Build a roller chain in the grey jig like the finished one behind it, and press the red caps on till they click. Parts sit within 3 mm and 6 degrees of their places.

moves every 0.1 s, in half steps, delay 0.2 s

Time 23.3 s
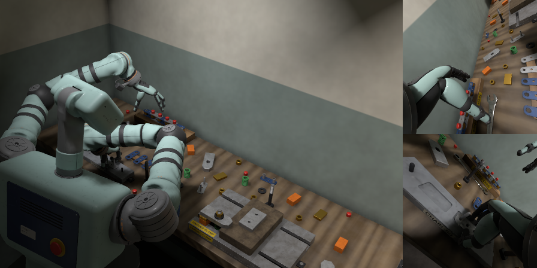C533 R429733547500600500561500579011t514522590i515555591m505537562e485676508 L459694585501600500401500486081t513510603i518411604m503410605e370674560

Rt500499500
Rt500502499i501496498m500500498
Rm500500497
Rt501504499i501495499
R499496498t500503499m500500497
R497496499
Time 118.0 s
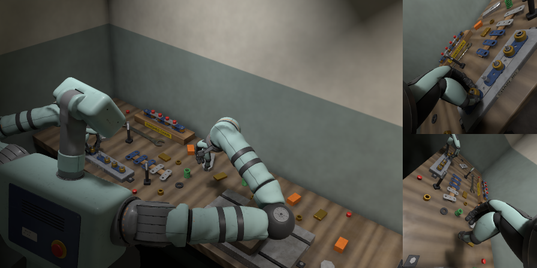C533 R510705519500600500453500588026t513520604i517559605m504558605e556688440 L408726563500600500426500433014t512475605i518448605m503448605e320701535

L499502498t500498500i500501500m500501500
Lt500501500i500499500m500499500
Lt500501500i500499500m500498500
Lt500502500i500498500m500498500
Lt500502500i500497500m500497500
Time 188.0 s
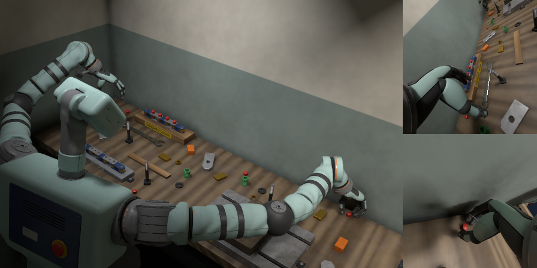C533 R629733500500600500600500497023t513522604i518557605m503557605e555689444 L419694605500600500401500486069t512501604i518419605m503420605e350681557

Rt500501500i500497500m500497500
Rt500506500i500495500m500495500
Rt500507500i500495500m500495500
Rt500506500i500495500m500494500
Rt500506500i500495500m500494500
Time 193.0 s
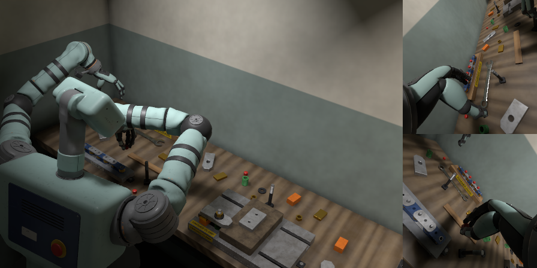C533 R438707543501600500550500586008t513529605i518550606m503549606e496666505 L419694605500600500401500486069t512501604i518419605m503420605e351682557

R489546500502496504500
R499524498e505522502
hold
hold
hold
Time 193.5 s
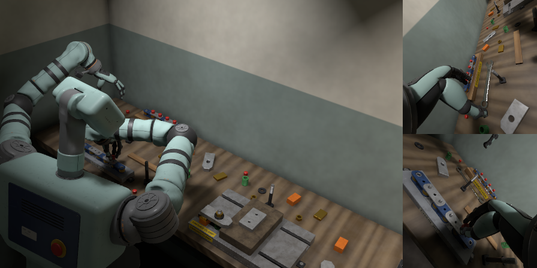C533 R431720545500600500547500588008t513529605i518550606m503549606e493674507 L419694605500600500401500486069t512501604i518419605m503420605e351682557

hold
hold
R505498496
R505498496
hold
hold
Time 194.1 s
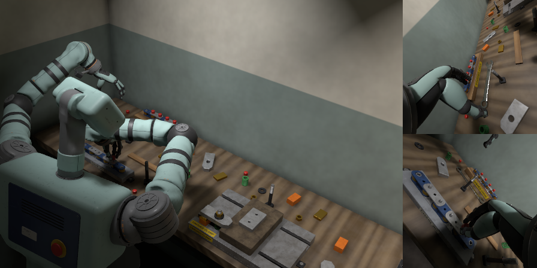C533 R431720545500600500547500589008t513529605i518550606m503549606e493674507 L419694605500600500401500486069t512501604i518419605m503420605e351682557

R502498499
R502502499
R501502497
R501502497t502508498m500497498
R501502497
R501504497
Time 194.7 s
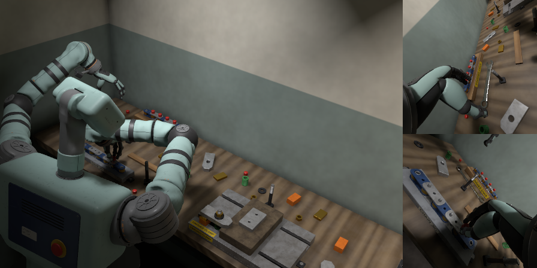C533 R432721545500600500547500589008t513529605i518550606m503549606e494675507 L419694605500600500401500486069t512501604i518419605m503420605e351682557

hold
Rt500506499i500496499m500499500
hold
Rt500506498
Rt500505499i500497499
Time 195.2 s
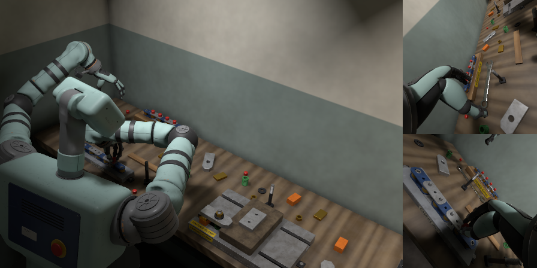C533 R432722545500600500547500589008t514528605i518550606m503548605e494676507 L419694605500600500401500486069t512501604i518419605m503420605e351682557

Rt500502500i500499500m500499500
Rt500499500i500501500m500501500
Rt500499500i500502500
Rt500498500i500502500m500502500
Rt500498500i500503500m500503500
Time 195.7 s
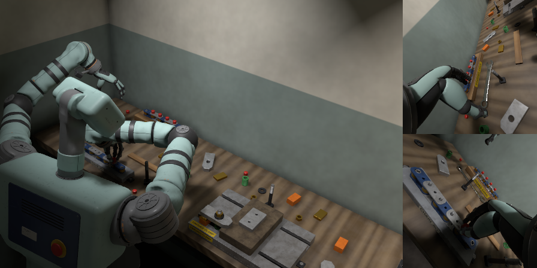C533 R432722545500600500547500589011t513527606i518551606m503549605e494676507 L419694605500600500401500486069t512501604i518419605m503420605e351682557

Rt500495500i500505500m500506500
Rt500495499i499505499m500506499
Rt500497499m500505500
hold
hold
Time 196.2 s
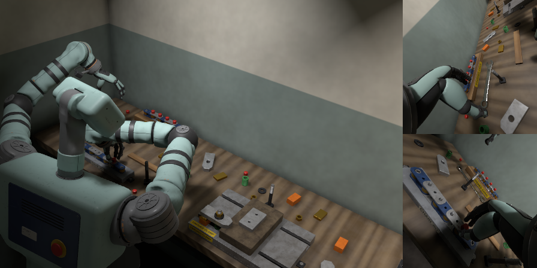C533 R432722545500600500547500589021t513522605i518556605m503556605e494676507 L419694605500600500401500486069t512501604i518419605m503420605e351682557

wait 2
R505488496
R509482496
R509480500
R508480507
R508488514
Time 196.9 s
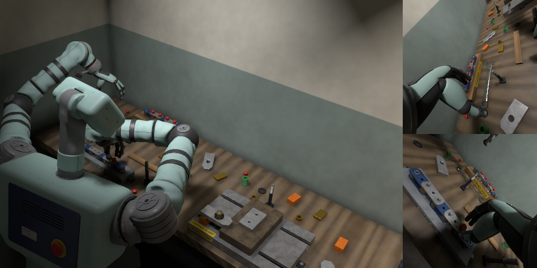C533 R432721545500600500546500589022t513522605i517557605m503557605e495674507 L419694605500600500401500486069t512501604i518419605m503420605e351682557

R509496516
R509500511
R504500505
R502504499
R501506497
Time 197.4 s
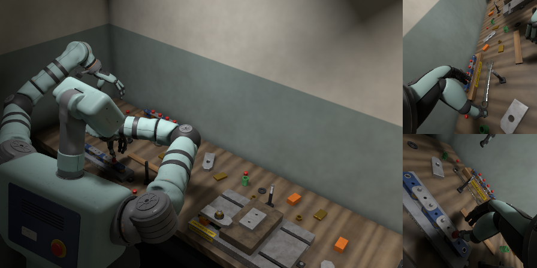C533 R435719549500600500547500589022t513522605i517557605m503557605e496675507 L419694605500600500401500486069t512501604i518419605m503420605e351682557

R501508497
R500510500
R501516502
R503520501
hold
